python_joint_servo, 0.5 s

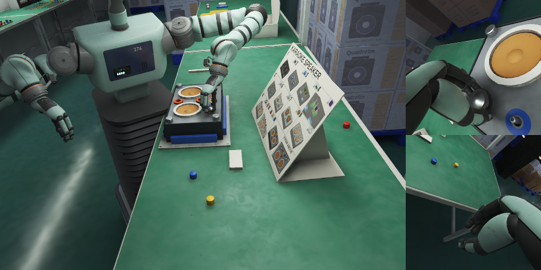R joints 36 78 3 125 111 -98 52, 466 -295 182, 0 0 -100, 91 42 0, 17, tips 13 24 105, 18 54 106, 3 54 106. L joints 78 87 -66 132 102 -51 17, 433 172 102, 1 0 -100, -49 87 -1, 32, tips 12 -15 105, 18 -59 105, 4 -59 105. Torso joints 168. Base. Camera 1296 -245 612, -77 34 -54, 45 89 -9
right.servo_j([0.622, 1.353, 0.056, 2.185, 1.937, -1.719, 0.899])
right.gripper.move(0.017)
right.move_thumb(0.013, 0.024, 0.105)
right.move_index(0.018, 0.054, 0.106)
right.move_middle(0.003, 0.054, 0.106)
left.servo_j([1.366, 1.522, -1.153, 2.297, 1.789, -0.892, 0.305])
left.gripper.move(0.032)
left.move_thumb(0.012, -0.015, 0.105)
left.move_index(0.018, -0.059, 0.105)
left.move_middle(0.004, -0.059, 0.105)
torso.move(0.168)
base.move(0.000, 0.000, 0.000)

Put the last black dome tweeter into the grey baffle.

right.gripper.move(0.018)
left.servo_j([1.351, 1.514, -1.158, 2.296, 1.764, -0.882, 0.308])
left.gripper.move(0.017)
left.move_thumb(0.013, -0.027, 0.103)
left.move_index(0.017, -0.052, 0.104)
left.move_middle(0.003, -0.054, 0.104)
base.move(0.000, 0.000, -0.001)
